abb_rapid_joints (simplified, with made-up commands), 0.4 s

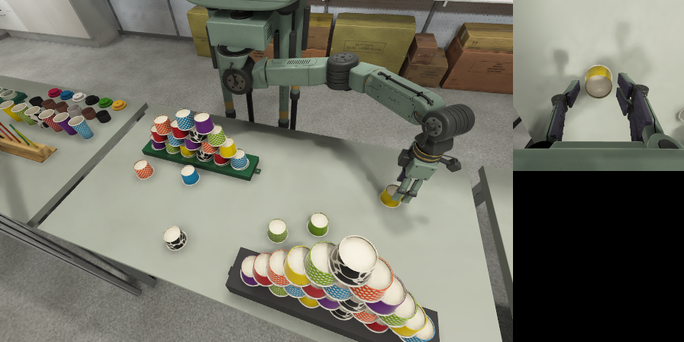R joints -97 98 84 59 -94 -99 128, 479 602 893, 0 0 -100, 100 -1 0, 62. Torso joints 607. Base. Camera 994 373 1517, -57 -26 -78, -33 94 -7
MoveAbsJ [-96.9,98.1,84.2,58.8,-93.8,-99.0,127.8], v10, fine, tool0;
g_MoveTo 62.2;
Set_torso [607.2];
Set_base [0.0,0.0,0.0];

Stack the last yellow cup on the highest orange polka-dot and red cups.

MoveAbsJ [-97.2,96.8,86.1,60.0,-93.8,-96.6,126.7], v60, fine, tool0;
